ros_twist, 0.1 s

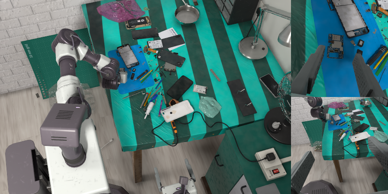R 367 -67 358, 9 93 -37, 99 -4 13, 104. L 325 600 60, 33 65 -69, 91 -41 4, 52. Camera 146 -448 1557, 15 49 -86, 96 -28 1

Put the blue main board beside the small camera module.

right_twist: {linear: {x: 0.000, y: 0.000, z: 0.000}, angular: {x: 0.00, y: 0.00, z: 0.00}}
right_gripper: {position: 0.104}
left_twist: {linear: {x: 0.004, y: 0.010, z: -0.022}, angular: {x: -0.06, y: 0.13, z: 0.49}}
left_gripper: {position: 0.052}
